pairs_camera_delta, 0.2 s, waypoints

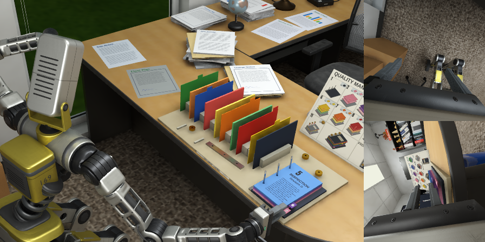R 339 301 1590, 80 -34 50, -3 81 59, 22. L -527 -165 1989, -2 81 59, 76 40 -51, 110. Base. Camera 1972, 2 -81 -59

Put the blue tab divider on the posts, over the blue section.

R: position x=-26 y=-21 z=-3 rotation rx=-4.7 ry=-0.9 rz=-0.6 | L: position x=+0 y=+0 z=+0 | base forward=+0 left=+0 turn_left=+0.0
